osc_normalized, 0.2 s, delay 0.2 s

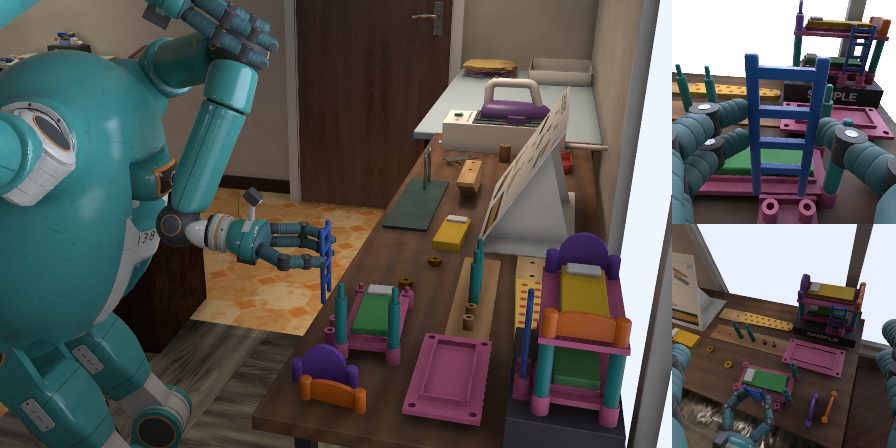R 404 -237 484, 83 24 -50, 24 -97 -8, 126, tips 0 -75 146, 12 74 147, -12 74 147. L 455 -111 142, 99 -9 -13, -9 -100 -1, 44, tips 0 30 145, 12 -31 146, -12 -31 146. Base. Camera 611 -1115 599, -12 92 -37, 99 13 -1

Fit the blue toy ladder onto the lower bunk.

[0.000, 0.000, 0.000, 0.000, 0.000, 0.000, -1.00, 0.000, 0.000, 0.000, 0.000, 0.000, 0.000, 0.000, 0.000, 0.000, 0.065, -0.014, -0.048, 0.002, 0.000, 0.004, 0.54, 0.000, 0.000, 0.000, 0.000, 0.000, 0.000, 0.000, 0.000, 0.000, 0.000, 0.000, 0.000]
